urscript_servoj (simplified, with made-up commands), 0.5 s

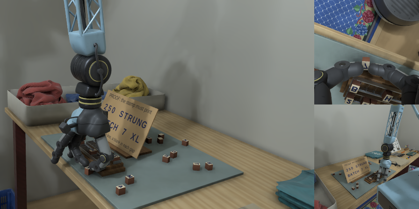R joints 24 37 11 136 -32 9 -106, 482 -72 32, 1 0 -100, -53 84 -1, 8, tips 0 -18 158, 30 106 171, 0 13 160, -30 106 171. Torso joints 516. Base. Camera 288 -922 443, 40 88 -25, 92 -39 8
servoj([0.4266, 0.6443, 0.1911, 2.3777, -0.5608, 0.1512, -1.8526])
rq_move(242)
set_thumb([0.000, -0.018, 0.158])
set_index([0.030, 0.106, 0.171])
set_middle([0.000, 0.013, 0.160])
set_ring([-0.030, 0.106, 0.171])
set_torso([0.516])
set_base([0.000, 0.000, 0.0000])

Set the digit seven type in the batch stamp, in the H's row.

servoj([0.4490, 0.5226, 0.2890, 2.3899, -0.4233, 0.2717, -1.7988])
rq_move(255)
set_thumb([0.000, -0.016, 0.156])
set_index([0.030, 0.100, 0.173])
set_middle([0.000, 0.008, 0.157])
set_ring([-0.030, 0.101, 0.174])
